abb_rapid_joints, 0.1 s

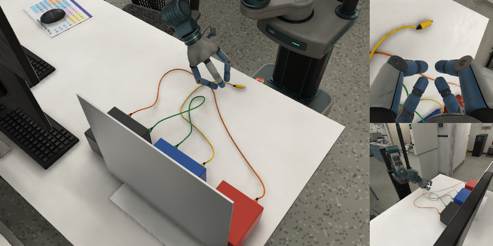R joints 35 -19 30 105 -57 45 -31, 548 29 84, -6 64 -77, 56 66 50, 24, tips 0 -21 157, 22 0 158, 0 22 157, -21 0 157. Torso joints 539. Camera 1213 536 994, -41 -42 -81, -68 73 -4
MoveAbsJ [34.9,-18.6,30.0,105.4,-57.2,45.2,-31.4], vmax, fine, tool0;
g_MoveTo 24.4;
Set_thumb [0.0,-21.5,157.2];
Set_index [22.0,0.0,157.6];
Set_middle [0.0,21.9,157.3];
Set_ring [-21.4,0.0,157.4];
Set_torso [539.1];

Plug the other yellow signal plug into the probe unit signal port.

MoveAbsJ [34.1,-19.2,31.6,101.9,-59.0,52.8,-34.0], vmax, fine, tool0;
g_MoveTo 24.5;
Set_thumb [0.0,-20.8,156.9];
Set_index [22.1,0.0,157.6];
Set_middle [0.0,21.2,157.3];
Set_ring [-21.0,0.0,157.3];
